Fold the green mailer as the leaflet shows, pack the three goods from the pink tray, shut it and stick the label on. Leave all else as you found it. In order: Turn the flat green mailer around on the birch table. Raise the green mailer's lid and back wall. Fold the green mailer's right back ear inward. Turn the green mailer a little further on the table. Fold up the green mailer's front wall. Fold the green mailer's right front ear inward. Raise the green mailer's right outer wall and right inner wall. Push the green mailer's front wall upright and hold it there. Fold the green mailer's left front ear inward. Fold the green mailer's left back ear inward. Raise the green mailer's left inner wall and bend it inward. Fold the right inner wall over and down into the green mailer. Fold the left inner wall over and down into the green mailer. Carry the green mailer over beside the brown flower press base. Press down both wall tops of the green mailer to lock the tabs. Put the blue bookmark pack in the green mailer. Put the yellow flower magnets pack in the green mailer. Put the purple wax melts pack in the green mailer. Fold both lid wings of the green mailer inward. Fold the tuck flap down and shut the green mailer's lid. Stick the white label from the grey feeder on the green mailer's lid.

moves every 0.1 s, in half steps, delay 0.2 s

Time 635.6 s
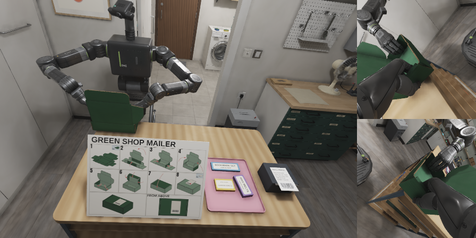C537 R397664455504597478599500516004t515548624i521568624m504566625r487564621l473566609e316617510 L457664458498597478599500489004t515459622i521440624m504441624r488442622l473440609e536625516

R509476441 L503476443
R507480452499498498500 L501480457
R506484468499498498500 L498486474
R505490486 L496490488t503475488m500508496r501502499
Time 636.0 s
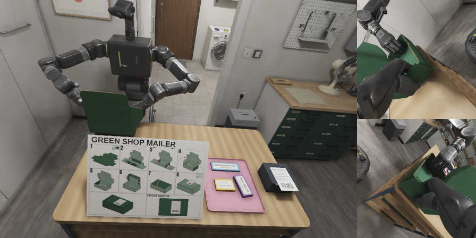C537 R398660443504598478599500517004t515549624i521568624m504566625r487564621l473566609e324616504 L458660447497597478600500490004t515459622i521440624m504441624r487443622l473441609e530623511

R503494498
L496494501
Lm501508496r500504499
Rt502525487r501495498
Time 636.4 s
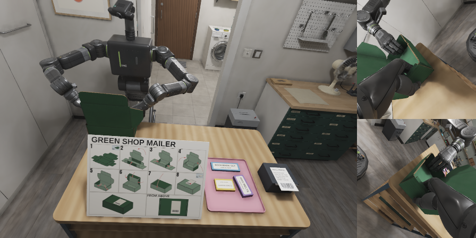C537 R399658440504597478598500518004t515549624i521568624m504566625r487564621l473566609e326616503 L458659444498597478600500490004t515459622i521440624m504442624r488443622l473441609e529623510

B499501497
Lr500501499 B498502491
B497505483
B495507475
Lt503476489r501504499 B493509467
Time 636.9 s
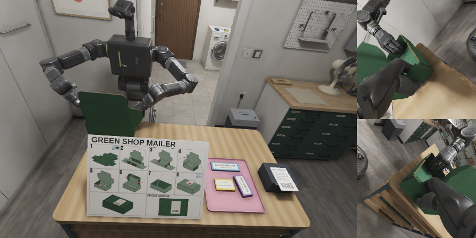C537 R397659441504597478599500516004t515549624i521568624m504566625r488564621l473566609e325616506 L456659444497597478599500488004t515459622i521440624m504442624r487443622l473441609e528623508

B492510460
B491512454
Lm500509495r500502499 B490514448
Rr500494497 L497496502500498500500 B489516441
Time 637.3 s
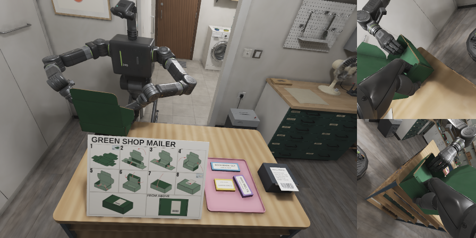C537 R387658447501597478600500506004t515549624i521568624m504566625r488564621l473566609e321616521 L446659444495597478598500478004t515460622i521440624m504442624r488444622l473441609e524623500

B488518435
B487519431
B486520427
B486521423
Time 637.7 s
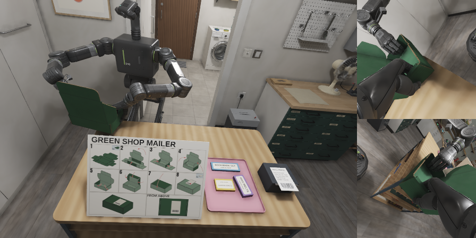C537 R371658461498597478599500489004t515549624i521568624m504566625r487564620l473566609e320616546 L429659448492597479593500462004t515460623i521440624m504442623r487443622l473441609e515623488

B485522420
B485523417
B484524415
L500496503 B484524413
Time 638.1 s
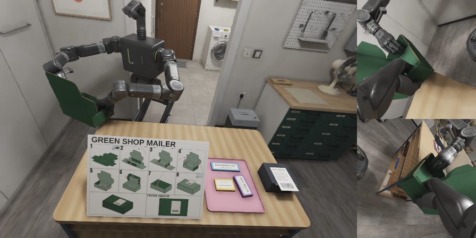C537 R355658482493597479594500466004t515549624i521568624m504566625r487564620l473566609e324616577 L408659456487597482582500442004t515460623i521440624m504442623r487443622l473441609e500623476

B484523414
B484524414
B484524414
B485523416
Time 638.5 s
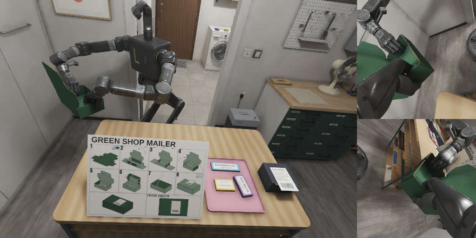C537 R343658510487597481583500444004t515549624i521568624m504566625r487564620l473566609e337616609 L388659471483597485565500424004t515460623i521440624m504442623r487443622l473441609e482623467

B485522417
B485522420
B486521425
B487520429
